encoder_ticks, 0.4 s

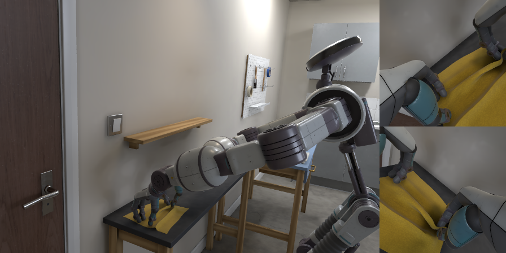R joints 83 -15 -88 64 24 -76 76, 674 419 820, 2 1 -100, 99 17 2, 0, tips 22 50 151, 29 68 154, 6 69 153. L joints 85 79 -89 86 90 -27 -5, 681 610 821, 0 -1 -100, -98 18 0, 29, tips 21 -33 153, 30 -82 155, 6 -82 155. Torso joints 488. Base. Camera 51 1520 1437, 44 -88 -19, -89 -46 6
2996,1873,1051,2782,2323,1187,2915,0,22,50,151,29,68,154,6,69,153,3015,2942,1035,3024,3073,1740,1990,29,21,-33,153,30,-82,155,6,-82,155,488,0,0,2048

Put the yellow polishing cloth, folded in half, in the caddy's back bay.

2999,1874,1054,2788,2323,1182,2914,1,25,72,142,29,51,146,6,61,150,3014,2948,1038,3031,3072,1743,1991,30,21,-31,153,30,-82,155,6,-82,155,487,0,0,2048
